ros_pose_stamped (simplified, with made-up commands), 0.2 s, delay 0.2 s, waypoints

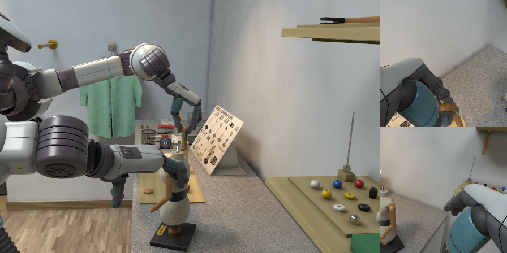R 680 -447 324, 9 52 -85, 88 35 31, 119, tips 21 -14 152, 30 130 154, 6 130 155. L 725 71 331, 0 4 -100, -98 -19 -1, 9, tips 21 -38 153, 34 -67 156, 9 -67 154. Base. Camera 804 -1164 660, -5 97 -25, 100 7 5
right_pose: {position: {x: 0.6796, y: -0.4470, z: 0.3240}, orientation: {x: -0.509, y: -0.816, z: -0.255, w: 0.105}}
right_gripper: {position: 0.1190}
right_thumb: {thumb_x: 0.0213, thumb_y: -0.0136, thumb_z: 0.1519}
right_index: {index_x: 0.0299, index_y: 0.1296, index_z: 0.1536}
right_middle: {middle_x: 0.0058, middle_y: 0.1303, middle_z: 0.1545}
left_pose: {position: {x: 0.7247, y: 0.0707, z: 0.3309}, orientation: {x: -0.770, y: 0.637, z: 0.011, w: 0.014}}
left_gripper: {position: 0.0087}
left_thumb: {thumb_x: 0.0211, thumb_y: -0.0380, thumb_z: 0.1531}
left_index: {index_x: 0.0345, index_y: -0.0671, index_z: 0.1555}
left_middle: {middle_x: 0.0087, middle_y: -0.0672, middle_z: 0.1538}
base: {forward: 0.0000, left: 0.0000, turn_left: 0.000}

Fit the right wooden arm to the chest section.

right_pose: {position: {x: 0.6800, y: -0.4468, z: 0.3234}, orientation: {x: -0.509, y: -0.817, z: -0.252, w: 0.102}}
right_thumb: {thumb_x: 0.0212, thumb_y: -0.0135, thumb_z: 0.1519}
right_index: {index_x: 0.0300, index_y: 0.1295, index_z: 0.1536}
right_middle: {middle_x: 0.0057, middle_y: 0.1302, middle_z: 0.1545}
left_pose: {position: {x: 0.7293, y: 0.0009, z: 0.3259}, orientation: {x: -0.769, y: 0.639, z: 0.009, w: 0.015}}
left_gripper: {position: 0.0000}
left_thumb: {thumb_x: 0.0238, thumb_y: -0.0470, thumb_z: 0.1512}
left_index: {index_x: 0.0329, index_y: -0.0603, index_z: 0.1533}
left_middle: {middle_x: 0.0090, middle_y: -0.0651, middle_z: 0.1530}
base: {forward: 0.0000, left: -0.0006, turn_left: -0.001}
